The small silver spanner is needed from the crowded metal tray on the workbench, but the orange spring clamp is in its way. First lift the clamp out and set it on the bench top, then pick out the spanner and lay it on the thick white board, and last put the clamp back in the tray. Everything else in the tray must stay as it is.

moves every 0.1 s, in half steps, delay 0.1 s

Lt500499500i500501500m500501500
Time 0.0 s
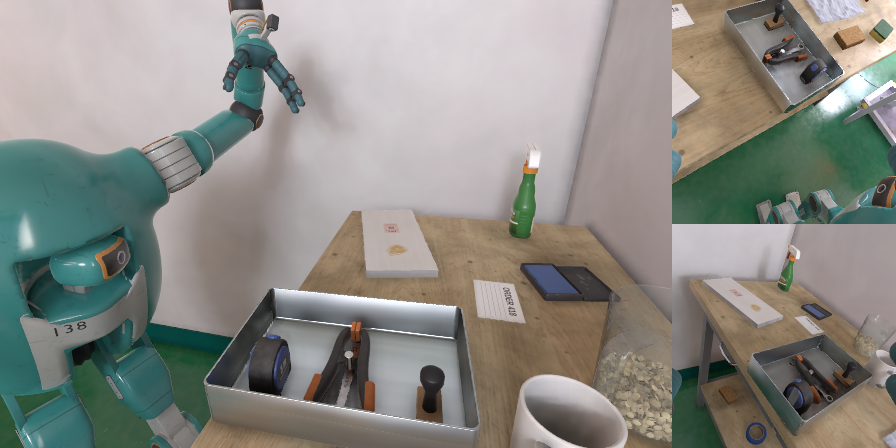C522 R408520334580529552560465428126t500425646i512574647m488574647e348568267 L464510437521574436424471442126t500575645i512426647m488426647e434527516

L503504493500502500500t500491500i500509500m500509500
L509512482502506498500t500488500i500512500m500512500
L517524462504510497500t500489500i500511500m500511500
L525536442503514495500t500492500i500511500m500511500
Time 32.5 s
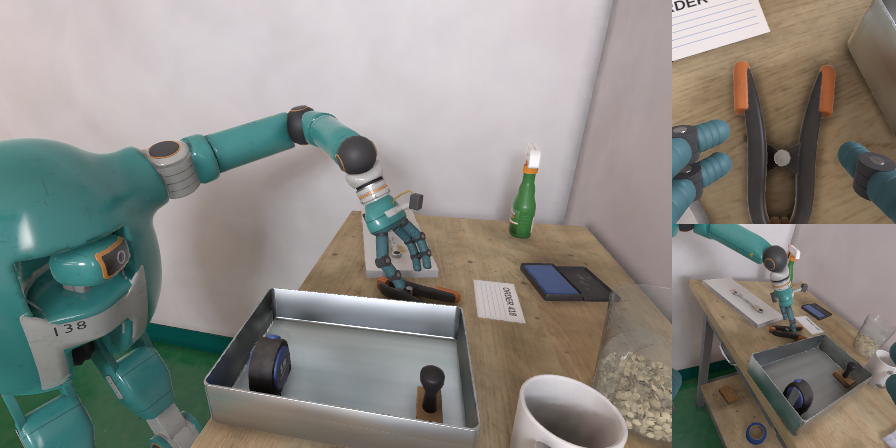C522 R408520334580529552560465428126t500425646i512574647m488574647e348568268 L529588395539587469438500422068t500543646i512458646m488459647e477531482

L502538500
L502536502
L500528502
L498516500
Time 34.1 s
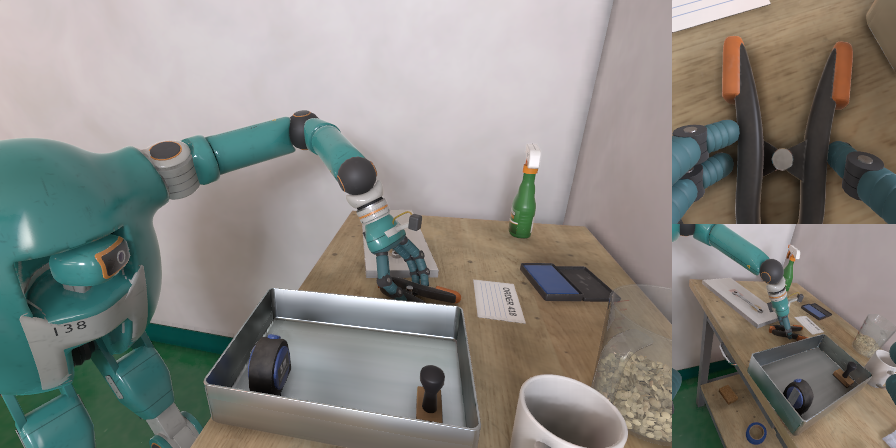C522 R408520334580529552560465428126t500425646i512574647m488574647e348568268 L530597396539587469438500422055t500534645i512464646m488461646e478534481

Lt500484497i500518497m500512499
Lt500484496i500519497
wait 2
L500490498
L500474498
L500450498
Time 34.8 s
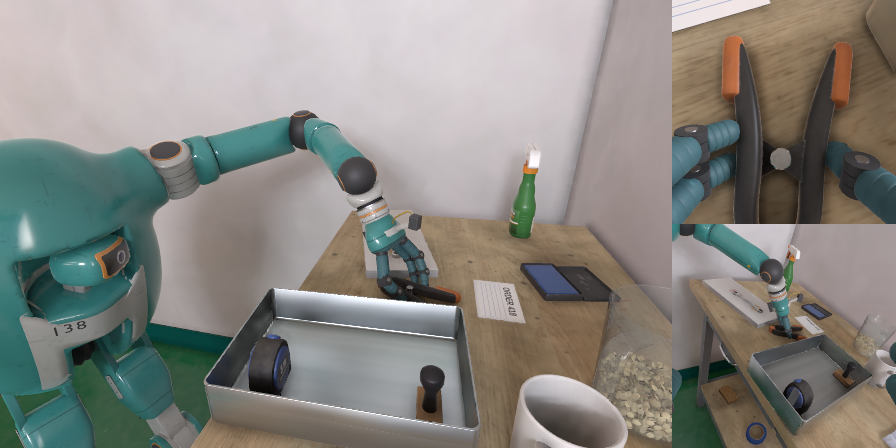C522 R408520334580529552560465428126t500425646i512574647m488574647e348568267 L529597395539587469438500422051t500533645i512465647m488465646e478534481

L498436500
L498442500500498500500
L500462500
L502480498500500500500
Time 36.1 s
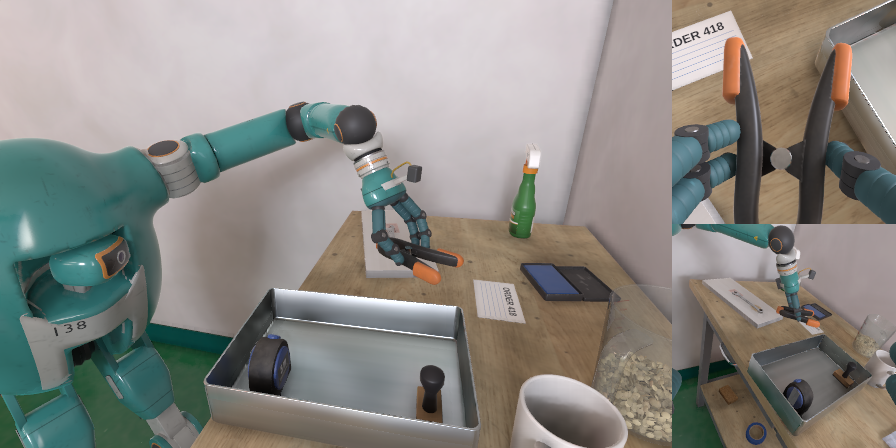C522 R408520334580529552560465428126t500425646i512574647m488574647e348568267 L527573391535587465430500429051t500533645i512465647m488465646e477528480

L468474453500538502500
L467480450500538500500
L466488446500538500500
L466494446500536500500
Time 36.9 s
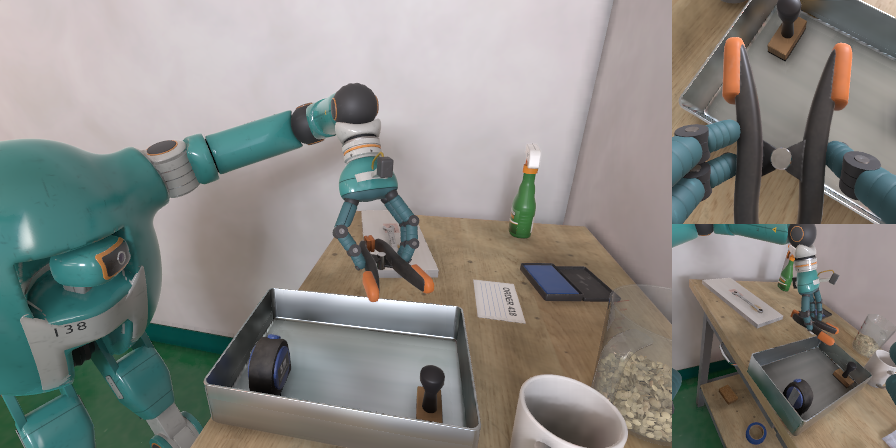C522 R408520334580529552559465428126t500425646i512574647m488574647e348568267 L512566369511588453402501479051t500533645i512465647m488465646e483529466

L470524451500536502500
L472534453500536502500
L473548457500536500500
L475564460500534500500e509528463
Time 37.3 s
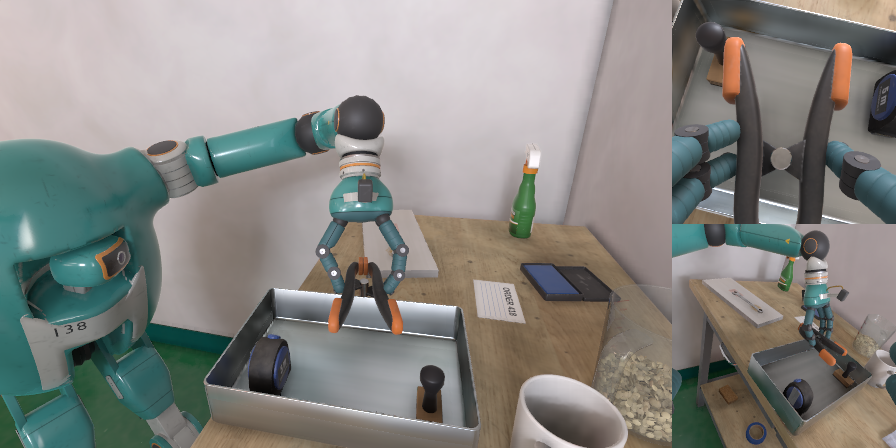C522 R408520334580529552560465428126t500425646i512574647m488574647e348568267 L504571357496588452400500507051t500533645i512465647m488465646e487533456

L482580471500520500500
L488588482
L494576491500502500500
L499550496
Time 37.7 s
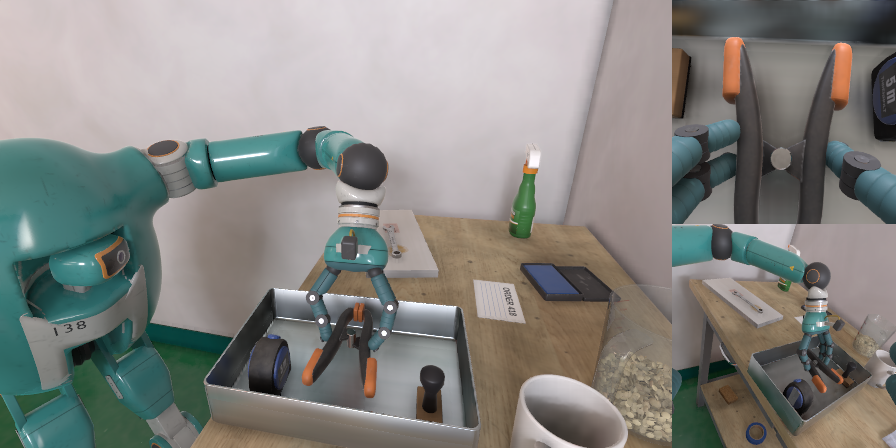C522 R408520334580529552560465428126t500425646i512574647m488574647e348568268 L500588351488588454403499523051t500533645i512465647m488465646e488540450

L500532500
L500522502
L500510500
hold
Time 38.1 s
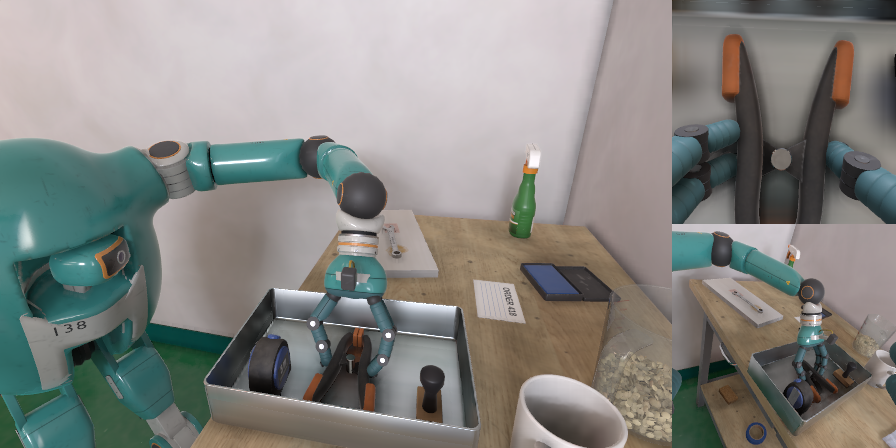C522 R408520334580529552560465428126t500425646i512574647m488574647e348568268 L500596350488588453403500524051t500533645i512465647m488465646e488544450

hold
L500504500
Lt500487498i500514498m500507499
Lt500496500i500505500m500502500
Lt500501500i500499500m500499500
Lt500502500i500498500m500498500
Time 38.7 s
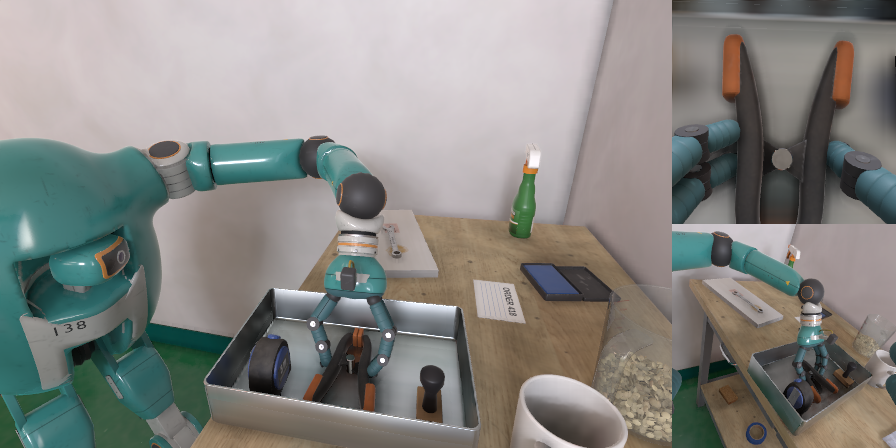C522 R408520334580529552560465428126t500425646i512574647m488574647e348568268 L500596350489588453403500524052t500534646i512465647m488465646e488544450

Lt500503500i500497500m500496500
Lt500503500i500496500m500495500
Lt500505500m500494501
Lt500503500i500498500m500494501
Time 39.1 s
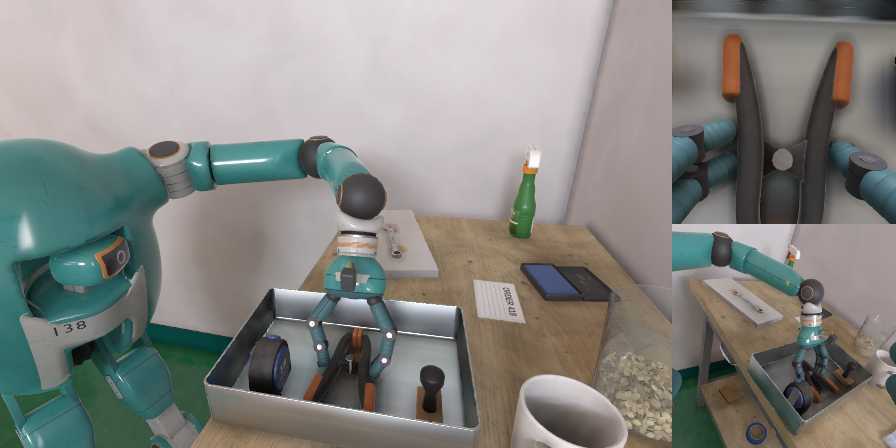C522 R408520334580529552560465428126t500425646i512574647m488574647e348568268 L500596350489588453403500524059t500538646i512461647m488463646e488544450

Lm500493501
hold
L500502500t500503500i500498500m500491500
L500490502m500491500
L500472502
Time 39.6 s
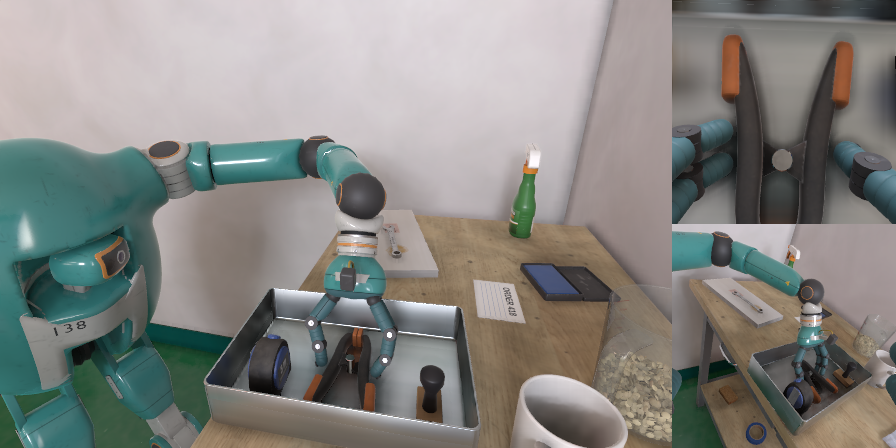C522 R408520334580529552560465428126t500425646i512574647m488574647e348568268 L500596350489588453403500524065t500541646i512460647m488458647e488544450

L500444500m500501500
L500422500t500505500i500494500m500499500
L500408500t500509500i500490500m500496500
L500402500e495454495
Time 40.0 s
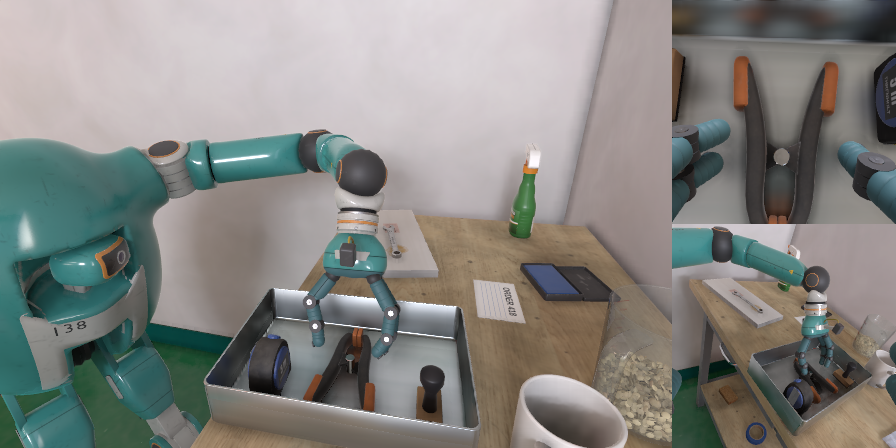C522 R408520334580529552560465428126t500425646i512574647m488574647e348568267 L500585350488588453403500524072t500544646i512457647m488453647e488540450

L498406500m500497500
L498416500
L500438500
L500460500
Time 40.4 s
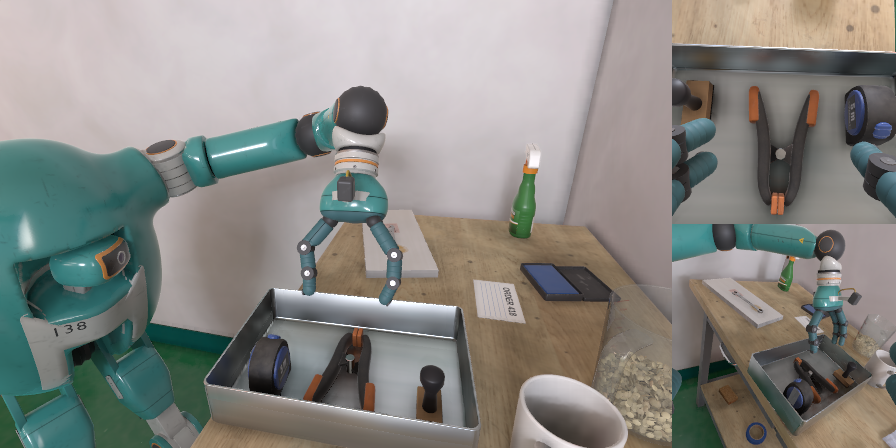C522 R408520334580529552560465428126t500425646i512574647m488574647e348568267 L500565350488588454403500524085t500551646i512449647m488449647e487531448

L500482500
hold
hold
hold
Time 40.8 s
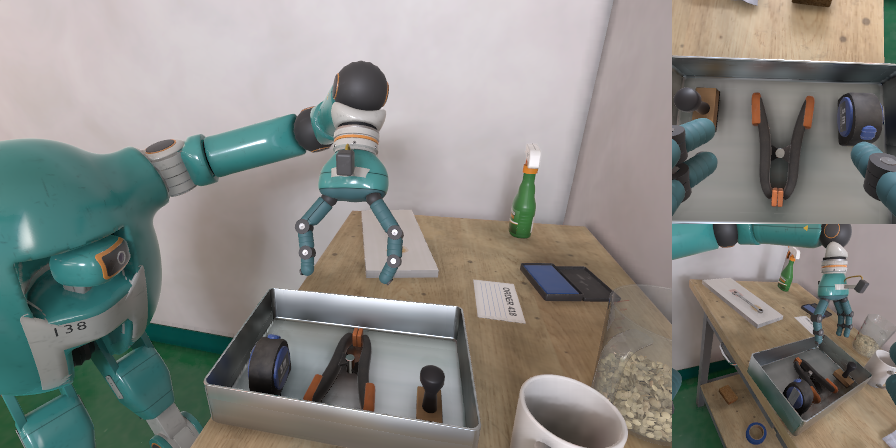C522 R408520334580529552560465428126t500425646i512574647m488574647e348568267 L500559350488588454403500524085t500552646i512449647m488449647e487529446

hold
L500500500
hold
hold
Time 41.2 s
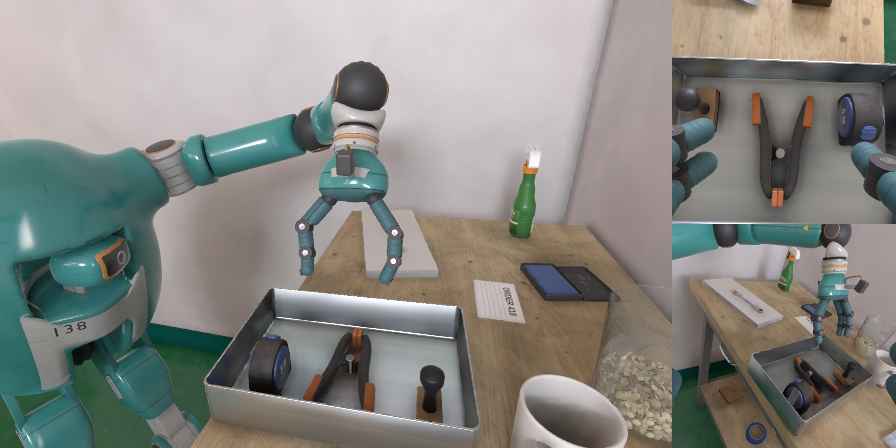C522 R408520334580529552560465428126t500425646i512574647m488574647e348568267 L500559350488588454403500524085t500552646i512449647m488449647e487529446

hold
hold
hold
hold
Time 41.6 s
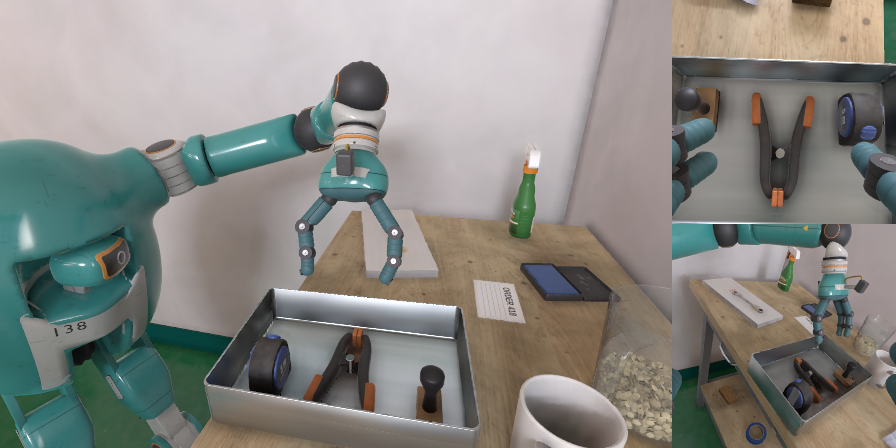C522 R408520334580529552560465428126t500425646i512574647m488574647e348568267 L500559350488588454403500524085t500552646i512449647m488449647e487529446

done
